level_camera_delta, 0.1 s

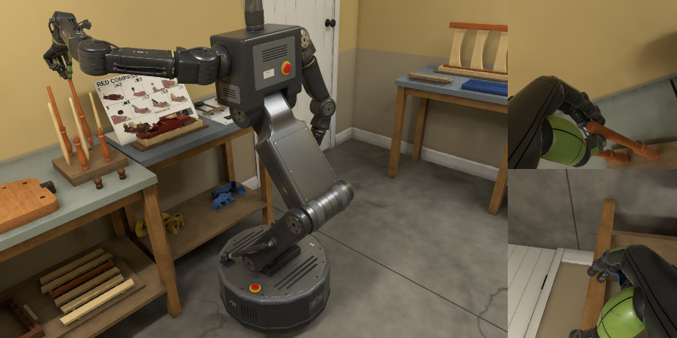R 143 945 1728, -13 -4 99, -20 98 2, 70, tips 15 5 124, 24 89 125, 6 90 126, -10 40 66, -22 39 60. L -735 333 1453, 2 100 2, 87 0 -49, 3, tips 15 -36 124, 24 -59 126, 6 -50 124, -10 -43 56, -22 -42 51. Base. Camera 1443, -3 48 88, 100 7 0

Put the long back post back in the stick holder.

R501500500500500500499t500500500i500500500m500500500r500500500l500500500 L497506498500500500497t502493498i498507498m500501499r500500500l500500500
